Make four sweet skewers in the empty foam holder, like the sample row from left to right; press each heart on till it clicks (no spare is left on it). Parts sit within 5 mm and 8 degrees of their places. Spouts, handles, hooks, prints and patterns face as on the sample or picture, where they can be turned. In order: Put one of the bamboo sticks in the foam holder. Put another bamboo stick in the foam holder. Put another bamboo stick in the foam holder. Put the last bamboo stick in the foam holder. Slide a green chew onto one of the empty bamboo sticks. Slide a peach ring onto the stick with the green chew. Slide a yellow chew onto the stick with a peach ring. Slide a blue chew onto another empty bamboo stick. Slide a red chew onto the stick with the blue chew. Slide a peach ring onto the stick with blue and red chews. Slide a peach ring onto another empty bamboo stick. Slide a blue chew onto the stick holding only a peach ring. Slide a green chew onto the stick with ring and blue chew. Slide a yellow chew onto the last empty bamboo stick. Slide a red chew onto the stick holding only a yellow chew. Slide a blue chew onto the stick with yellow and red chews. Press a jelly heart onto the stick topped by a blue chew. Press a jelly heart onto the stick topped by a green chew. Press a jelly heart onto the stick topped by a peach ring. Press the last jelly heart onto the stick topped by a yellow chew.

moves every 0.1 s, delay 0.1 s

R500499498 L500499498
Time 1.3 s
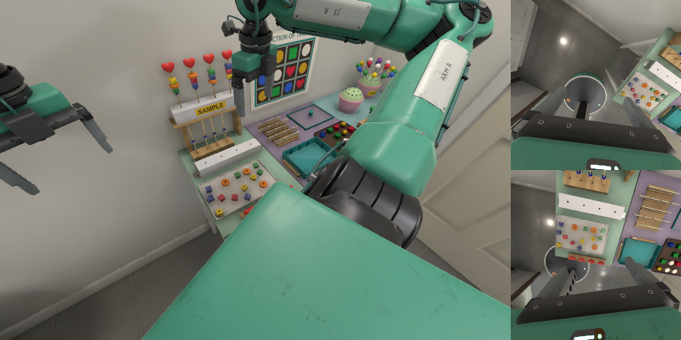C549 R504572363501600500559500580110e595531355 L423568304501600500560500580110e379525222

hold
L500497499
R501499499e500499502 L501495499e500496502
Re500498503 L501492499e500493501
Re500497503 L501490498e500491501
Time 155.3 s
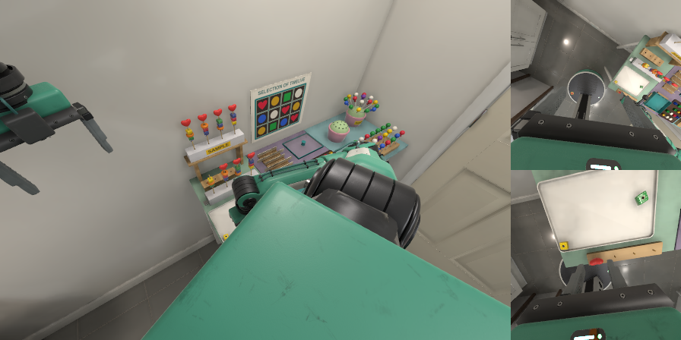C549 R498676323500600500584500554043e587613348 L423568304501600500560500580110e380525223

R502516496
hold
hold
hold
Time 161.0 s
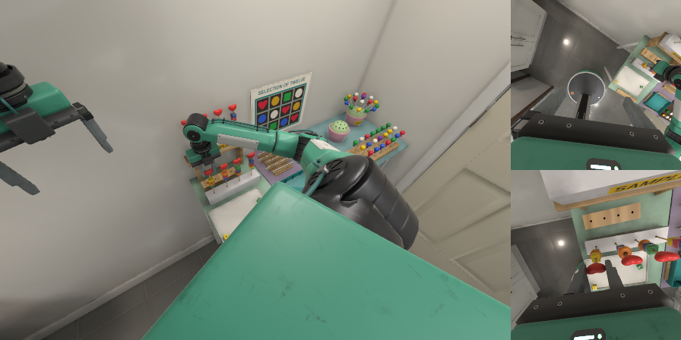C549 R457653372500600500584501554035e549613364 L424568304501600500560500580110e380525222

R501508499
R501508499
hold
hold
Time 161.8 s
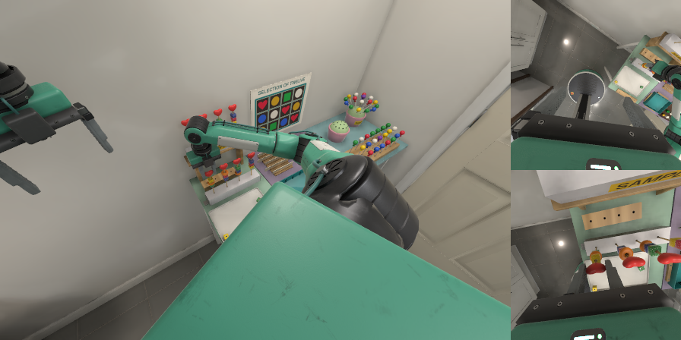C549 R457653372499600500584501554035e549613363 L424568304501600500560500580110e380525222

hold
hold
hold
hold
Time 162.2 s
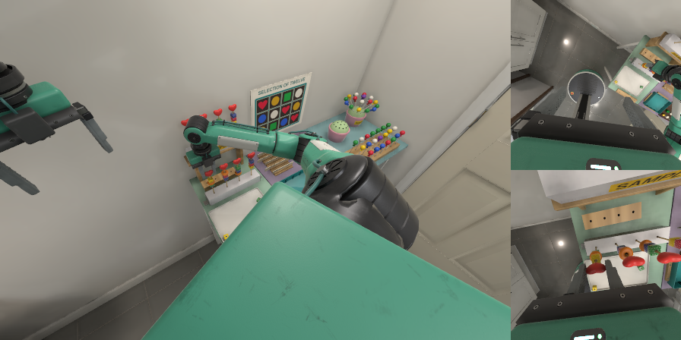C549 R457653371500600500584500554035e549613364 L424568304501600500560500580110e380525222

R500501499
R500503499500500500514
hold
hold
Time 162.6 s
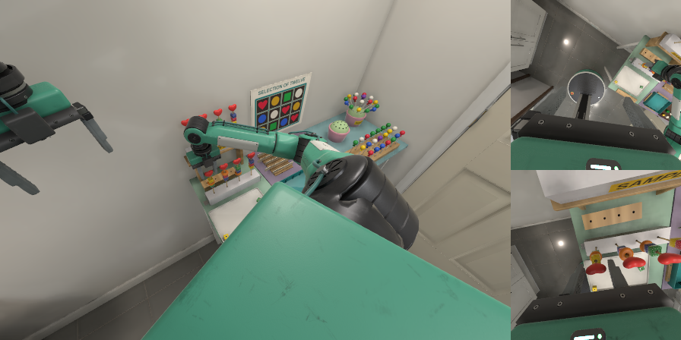C549 R457654372500600500584500554049e549613363 L424568304501600500560500580110e380525222

hold
R501497498
R504488494
R507479489
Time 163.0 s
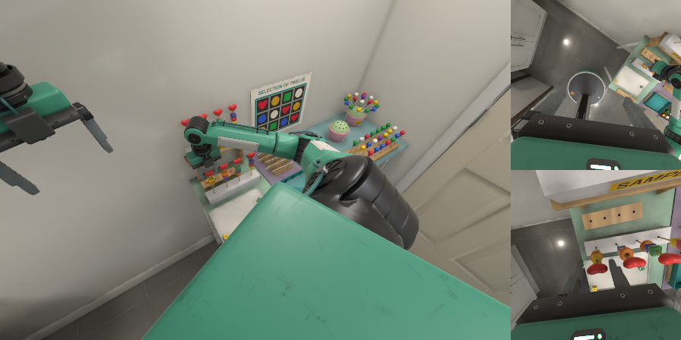C549 R458652371500600500584501554049e550612363 L424568304501600500560500580110e380525222

R512474480e508489505
R517475472e514481508
R521479466e517483506
R522483465
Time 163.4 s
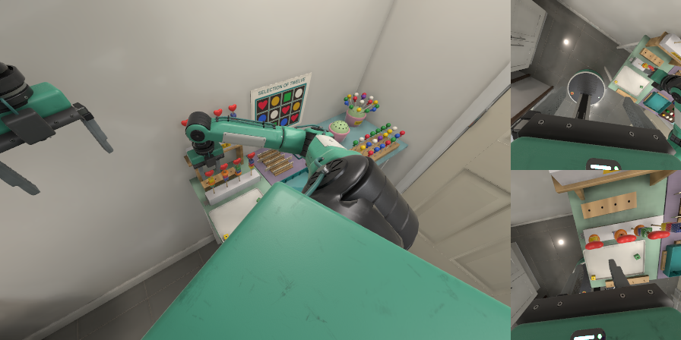C549 R464643361499600500584500554049e556606366 L424568304501600500560500580110e380525222

R519488471
R513491479e509491503
R507495488
hold
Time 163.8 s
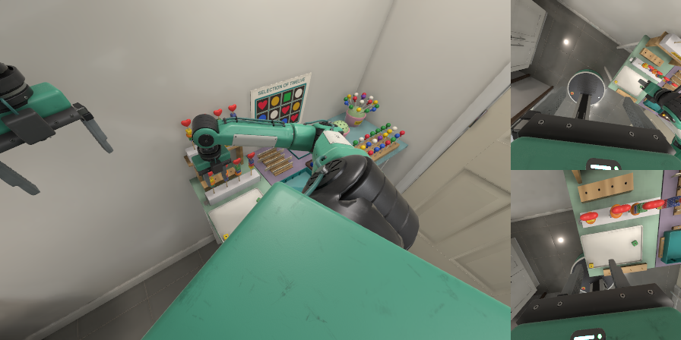C549 R470639352499600500584500554049e560603367 L424568304501600500560500580110e380525222

hold
hold
hold
hold
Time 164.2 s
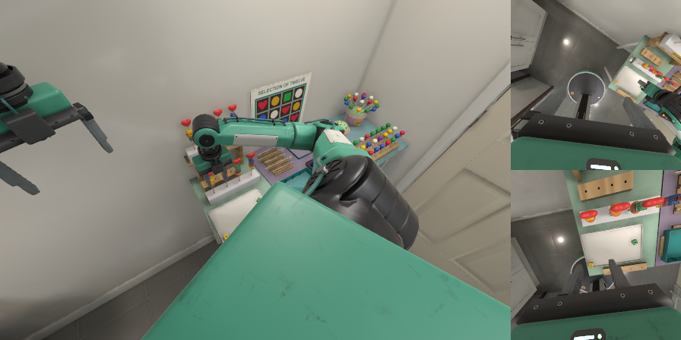C549 R470639352500600500584501554049e560603367 L424568304501600500560500580110e380525222

hold
hold
hold
hold
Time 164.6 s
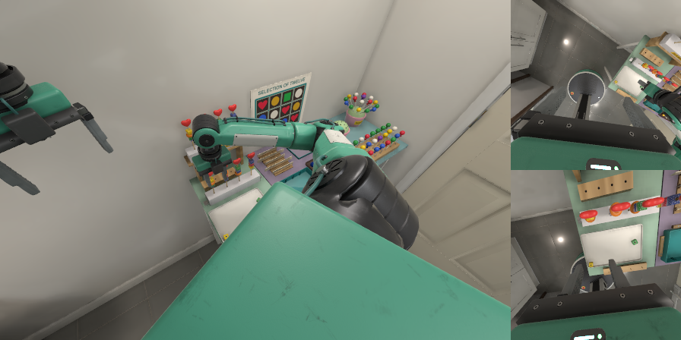C549 R470639352500600500584501554049e560603367 L424568304501600500560500580110e380525222

hold
hold
hold
hold
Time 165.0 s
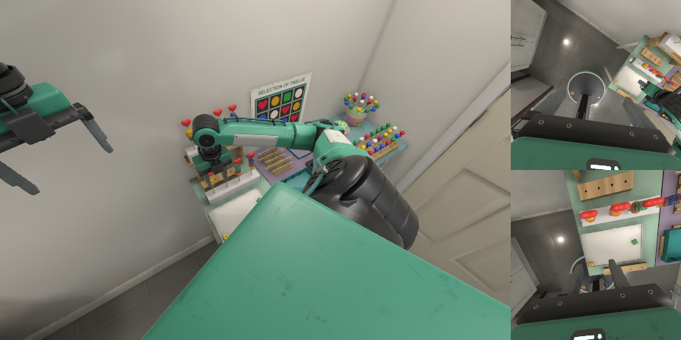C549 R470639352500600500584501554049e560603367 L424568304501600500560500580110e380525222

done
